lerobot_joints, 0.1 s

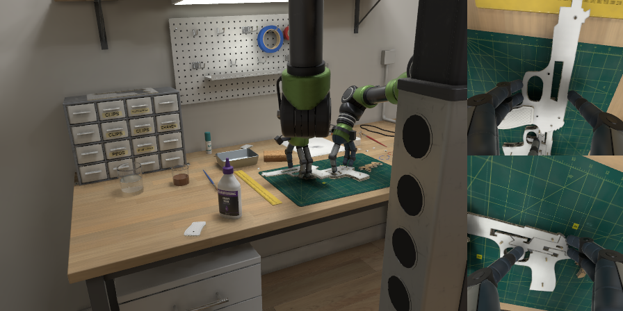R joints -9 26 49 35 -92 61, 561 -84 28, 2 0 -100, 55 -83 2, 67, tips 0 -42 145, 12 41 146, -12 42 147. L joints -21 3 85 -26 -56 -138, 516 94 47, -2 1 -100, 98 21 -1, 67, tips 0 43 145, 12 -42 147, -12 -41 147. Torso joints 707. Base. Camera -574 450 491, 94 -12 -32, -15 -99 -5
{"right_j1.pos": -8.8, "right_j2.pos": 25.8, "right_j3.pos": 49.4, "right_j4.pos": 35.4, "right_j5.pos": -92.4, "right_j6.pos": 61.0, "right_grip.pos": 53, "right_thumb_x.pos": 0.0, "right_thumb_y.pos": -42.4, "right_thumb_z.pos": 145.1, "right_index_x.pos": 11.5, "right_index_y.pos": 41.2, "right_index_z.pos": 146.4, "right_middle_x.pos": -11.5, "right_middle_y.pos": 41.9, "right_middle_z.pos": 146.8, "left_j1.pos": -21.4, "left_j2.pos": 2.7, "left_j3.pos": 84.7, "left_j4.pos": -25.8, "left_j5.pos": -56.2, "left_j6.pos": -138.3, "left_grip.pos": 53, "left_thumb_x.pos": 0.0, "left_thumb_y.pos": 43.4, "left_thumb_z.pos": 145.3, "left_index_x.pos": 11.5, "left_index_y.pos": -41.7, "left_index_z.pos": 146.8, "left_middle_x.pos": -11.5, "left_middle_y.pos": -40.6, "left_middle_z.pos": 146.9, "t1.pos": 707.1, "forward.pos": 0.0, "left.pos": 0.0, "turn_left.pos": 0.0}

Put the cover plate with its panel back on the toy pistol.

{"right_j1.pos": -8.8, "right_j2.pos": 25.8, "right_j3.pos": 49.4, "right_j4.pos": 35.4, "right_j5.pos": -92.4, "right_j6.pos": 61.0, "right_grip.pos": 55, "right_thumb_x.pos": 0.0, "right_thumb_y.pos": -44.0, "right_thumb_z.pos": 145.2, "right_index_x.pos": 11.5, "right_index_y.pos": 41.8, "right_index_z.pos": 146.4, "right_middle_x.pos": -11.5, "right_middle_y.pos": 41.8, "right_middle_z.pos": 147.0, "left_j1.pos": -21.4, "left_j2.pos": 2.7, "left_j3.pos": 84.7, "left_j4.pos": -25.8, "left_j5.pos": -56.2, "left_j6.pos": -138.3, "left_grip.pos": 42, "left_thumb_x.pos": 0.0, "left_thumb_y.pos": 33.0, "left_thumb_z.pos": 144.5, "left_index_x.pos": 11.5, "left_index_y.pos": -32.9, "left_index_z.pos": 146.5, "left_middle_x.pos": -11.5, "left_middle_y.pos": -30.8, "left_middle_z.pos": 146.0, "t1.pos": 707.1, "forward.pos": 0.0, "left.pos": 0.0, "turn_left.pos": 0.0}
